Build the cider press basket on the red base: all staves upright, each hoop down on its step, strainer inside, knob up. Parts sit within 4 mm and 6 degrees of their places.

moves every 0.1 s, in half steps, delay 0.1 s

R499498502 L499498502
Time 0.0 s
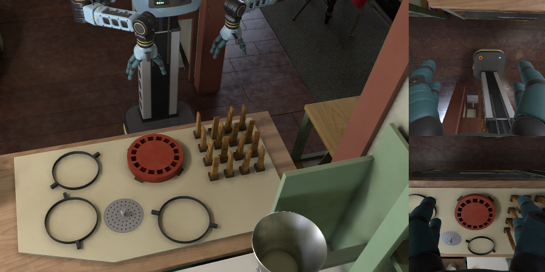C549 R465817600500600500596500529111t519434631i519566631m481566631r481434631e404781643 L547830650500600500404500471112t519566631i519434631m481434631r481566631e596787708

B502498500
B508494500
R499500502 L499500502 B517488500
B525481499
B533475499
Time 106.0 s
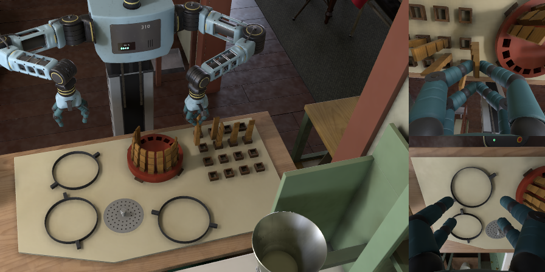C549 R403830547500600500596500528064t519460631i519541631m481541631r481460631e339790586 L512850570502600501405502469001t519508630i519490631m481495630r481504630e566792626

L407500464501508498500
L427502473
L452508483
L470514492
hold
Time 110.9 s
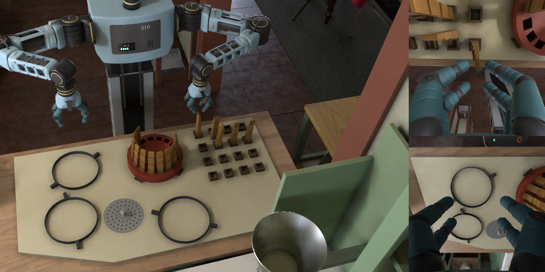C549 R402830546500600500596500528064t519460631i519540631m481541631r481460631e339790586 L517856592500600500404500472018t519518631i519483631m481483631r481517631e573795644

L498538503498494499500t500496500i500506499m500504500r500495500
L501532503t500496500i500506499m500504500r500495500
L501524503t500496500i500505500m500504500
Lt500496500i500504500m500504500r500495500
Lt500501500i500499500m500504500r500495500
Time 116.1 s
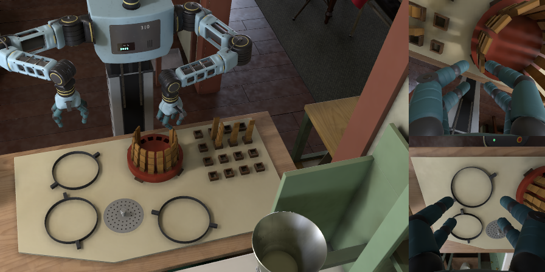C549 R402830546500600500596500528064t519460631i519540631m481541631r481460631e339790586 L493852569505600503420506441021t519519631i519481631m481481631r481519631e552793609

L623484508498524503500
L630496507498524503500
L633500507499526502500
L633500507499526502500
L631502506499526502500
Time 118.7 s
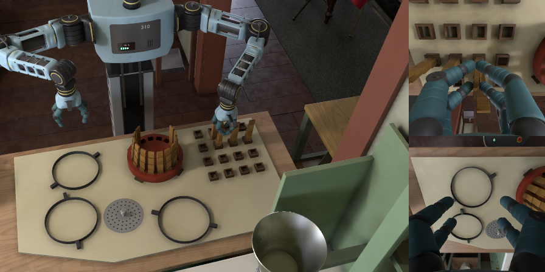C549 R402830546500600500596500528064t519460631i519540631m481541631r481460631e339790586 L543863570500600500404500473000t519505632i519491632m481487631r481511632e572797640

Lt500493497i500508496m500510497r500490496
Lt500495498i500505497m500506498r500493497
Lr500494498
hold
hold
L496498502
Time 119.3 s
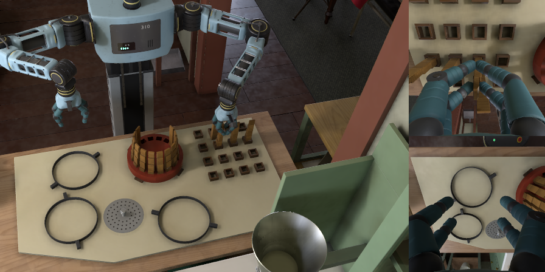C549 R403830546500600500596500528064t519460631i519540631m481540631r481460631e339790586 L543863570500600500404500473000t519504631i519492631m481489631r481510631e572797640

Lt500497498i500504498
hold
hold
hold
hold
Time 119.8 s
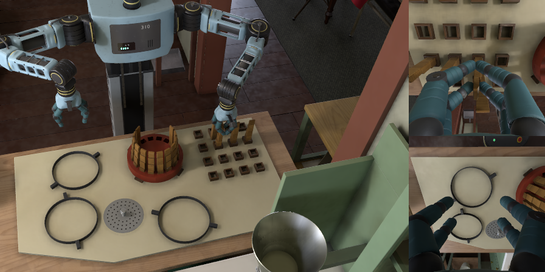C549 R402830546500600500596500528064t519460631i519540631m481540631r481460631e339790586 L543863570500600500404500473000t519504631i519492631m481489631r481510631e572797640

L501480503t500498499i500504498
L499462502500504500500
L497450501500512500500
L493452500500522500500
L486458501500532500500
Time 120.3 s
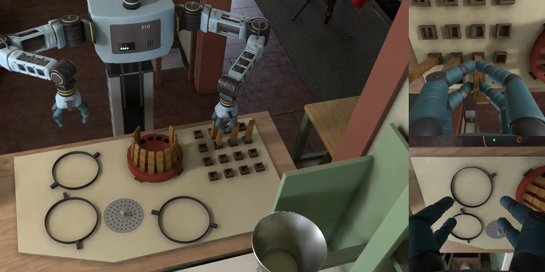C549 R403830546500600500596500528064t519460631i519540631m481540631r481460631e339790586 L543857570500600500403500477000t519505631i519492631m481489631r481510631e572795640

L477464500500540500500
L468468502500546500500
L460474504500550500500i500503499
L455482506500550500500
L452488507500550500500
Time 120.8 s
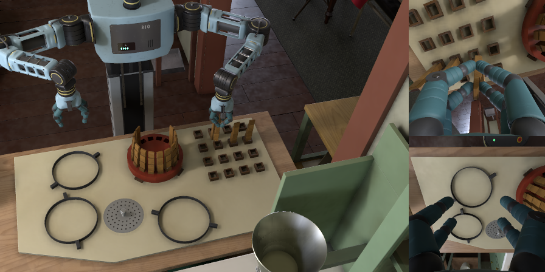C549 R403830546500600500596500528064t519460631i519540631m481540631r481460631e339790586 L537851570500600500400500506000t519505631i519492631m481489631r481510631e572794639

L449494507500550500500i500503498
L449496507500550500500t500498499
L448498509500550500500e489492475
L448498509500550500500
L449500512499550502500
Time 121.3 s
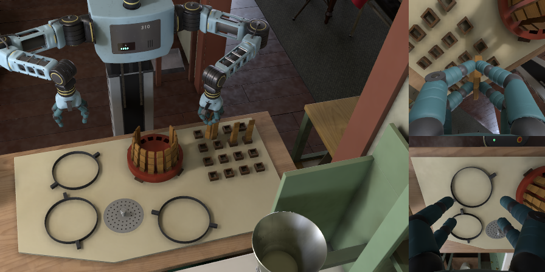C549 R402830546500600500596500528064t519460631i519540631m481541631r481460631e339790586 L527850571501600500409501541000t519505631i519491630m481489631r481510631e570793635

L449500512501552503500
L449500512502552501500
L449498512500550500500
L451498513500550500500
L451498513500550500500
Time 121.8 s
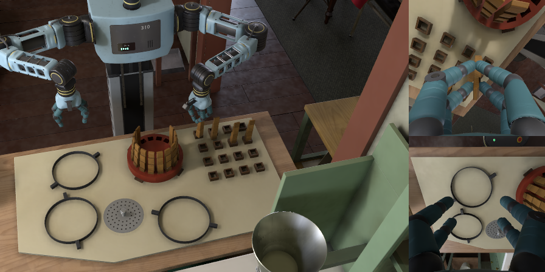C549 R402830546500600500596500528064t519460631i519540631m481540631r481460631e339790586 L516850573500600500430500571000t519505630i519491630m481489631r481510631e568792630

L452500514500550500500
L451500515500550500500
L451500515499550502500
L451498515501550503500
L452498514502550501500
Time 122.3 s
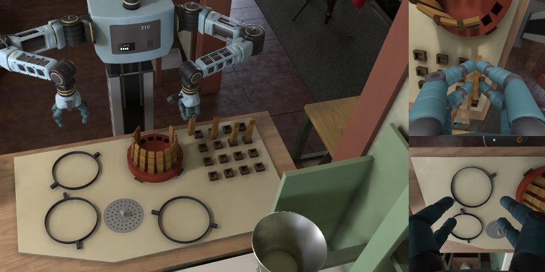C549 R402830546500600500596500528064t519460631i519540631m481541631r481460631e339790586 L506850575500600500459501591000t519505630i519491630m481489631r481510631e565792625

L454498515500550500500
L454500515500550500500
L456500516500550500500e480494472
Re501498498 L454500515500550500500
L455500513500550500500
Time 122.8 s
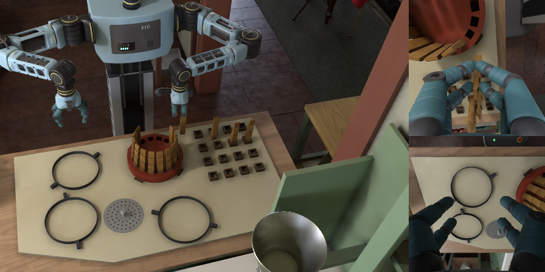C549 R402830546500600500596500528064t519460631i519540631m481541631r481460631e339790586 L497850578500600500494500600000t519505630i519491630m481489631r481510631e562793619

L456500511499550502500e479500473
L459498506499550502500e478496475
Re501502498 L464500502499546502500
L469500498500542500500
L474498494500538500500
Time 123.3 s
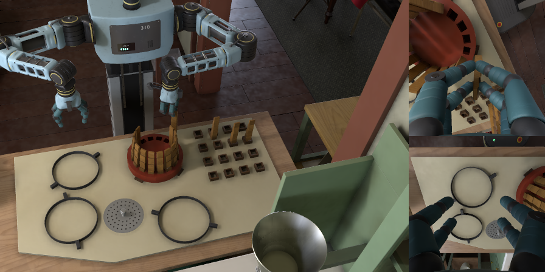C549 R402830546500600500596500528064t519460631i519540631m481540631r481460631e339790586 L488850579500600500529500596000t519505630i519491630m481489631r481510631e557792614

L477502489500534500500
L479502481500528500500
L479504473500520500500
L483508474
L487514478
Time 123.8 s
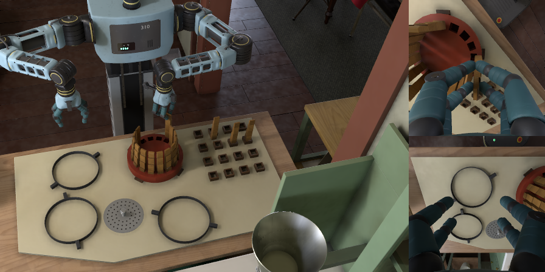C549 R402830546500600500596500528064t519460631i519541631m481541631r481460631e339790586 L483850575500600500548500588000t519505630i519491630m481489631r481510631e552792609

L494514487
hold
hold
hold
hold
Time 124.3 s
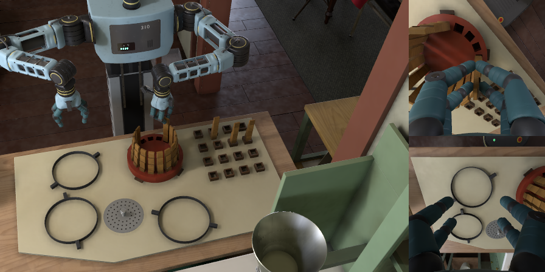C549 R402830546500600500596500528064t519460631i519540631m481541631r481460631e339790586 L482852573500600500549500587000t519505630i519491630m481489631r481510631e550793607

hold
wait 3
L502500504
L501502505499502497500
L499506506
L499510506
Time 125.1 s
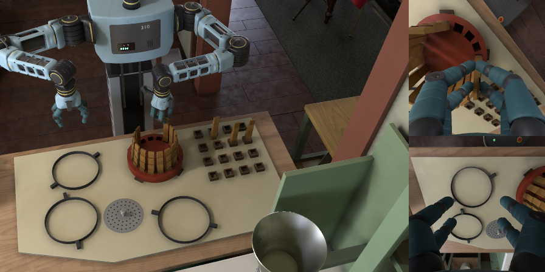C549 R402830546500600500596500528064t519460631i519540631m481541631r481460631e339790586 L482853573501600500549500587000t519505630i519491630m481489631r481510631e550793607

L500512504
L501514503
L501514503
L501514503
L502514504i500503499
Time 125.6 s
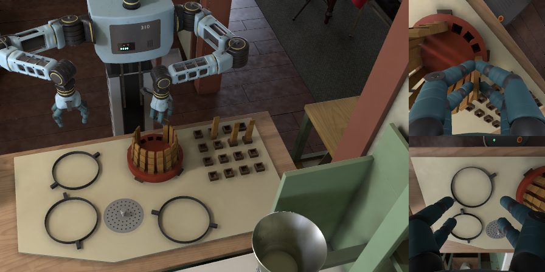C549 R402830546500600500596500528064t519460631i519540631m481541631r481460631e339790586 L481855573502600500549499587000t519505630i519491630m481489631r481510631e549794606

L502514504
L502514501
L502514501
L501514503
L501512503
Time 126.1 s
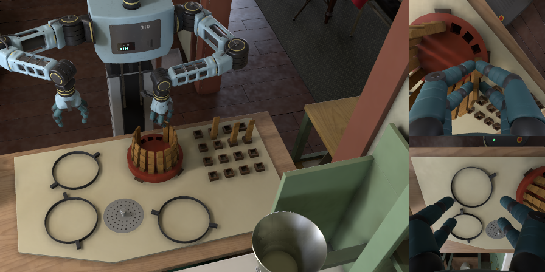C549 R402830546500600500596500528064t519460631i519541631m481541631r481460631e339790586 L482859573502600500549499587000t519504630i519491630m481489631r481510631e549795606

hold
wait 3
Lt500500499i500502499r500496498
Lt500507500i500496500m500499499r500501499
Lt500514501i500490501m500494500r500507500
Lt500514501i500489501m500493500r500509500
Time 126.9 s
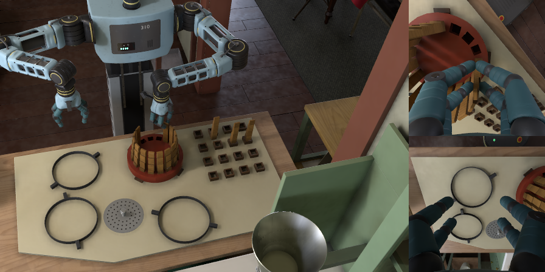C549 R402830546500600500596500528064t519460631i519540631m481540631r481460631e339790586 L481860573502600500549499587000t519506630i519491630m481488631r481510631e549796606

Lm500493501
Lm500496500
Lt500501500m500498500
hold
L501488503t500499500i500501500
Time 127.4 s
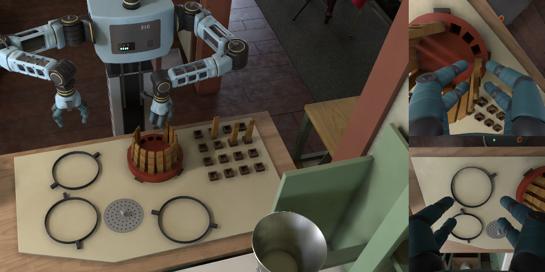C549 R402830546500600500596500528064t519460631i519540631m481541631r481460631e339790586 L481860573502600500549500587024t519520631i519480631m481481631r481519631e549796606

L502466504i500501500
L519448504500494500500
L550440506500482500500
L585450509500472500500
L616468512500466500500
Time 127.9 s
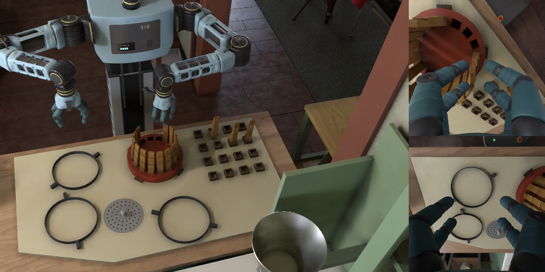C549 R402830546500600500596500528064t519460631i519540631m481540631r481460631e339790586 L486852573502600500545500589022t519519631i519481631m481481631r481519631e551793608

L632486513500464500500
L638496514500462500500
L638500514500462500500
L636500513500462500500
L637500511500462500500
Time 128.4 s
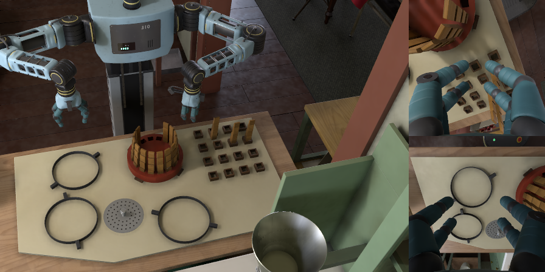C549 R402830546500600500596500528064t519460631i519540631m481540631r481460631e339790586 L512849575500600500520500598022t519519631i519481631m481481631r481519631e566792626

L639500512500462500500
L639500512500462500500
L638500514501464498500
L636502513501464498500
L635508512501464498500e507500555
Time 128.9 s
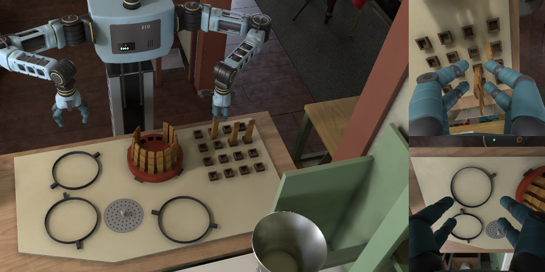C549 R403830546500600500596500528064t519460631i519540631m481540631r481460631e339790586 L540849577500600500494500600022t519519631i519481631m481481631r481519631e574794645

L618518512500466500500e505500542
L592530510498472499500
L559532507499480497500
L530522504
hold
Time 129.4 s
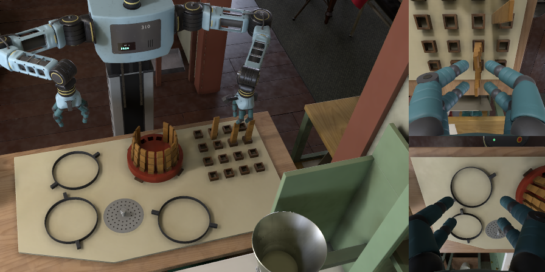C549 R403830547500600500596500528064t519460631i519540631m481540631r481460631e339790586 L561854579499600500474500597022t519519631i519481631m481481631r481519631e575795654

L501502503500498500500
hold
hold
L500512504500494500500t500495500i500505500m500504500r500495500
L499524506500490500500
L499536506500486500500t500495500i500505500m500504500r500495500
